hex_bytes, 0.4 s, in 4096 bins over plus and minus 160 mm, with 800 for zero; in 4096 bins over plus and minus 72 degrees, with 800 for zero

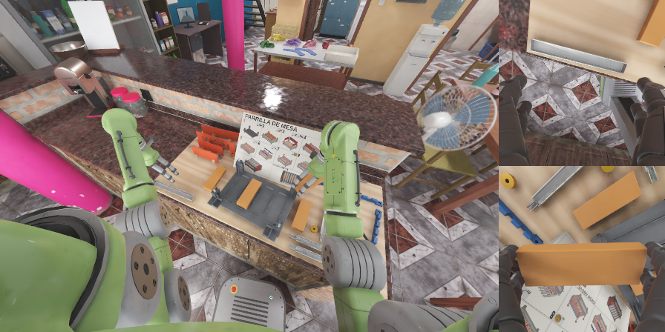R 251 556 370, 1 100 8, -86 5 -51, 126, tips 18 -81 142, 18 80 142, -18 80 143, -18 -81 142. L -380 553 403, 0 100 0, 99 0 -17, 126, tips 18 74 147, 18 -74 147, -18 -74 147, -18 74 147. Base. Camera 1667, 0 78 63, 100 0 0

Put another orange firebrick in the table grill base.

62DC348377E282767F000800800800800800800800800800800800800800800800800800800000800800800800800800800800800800800800800800800
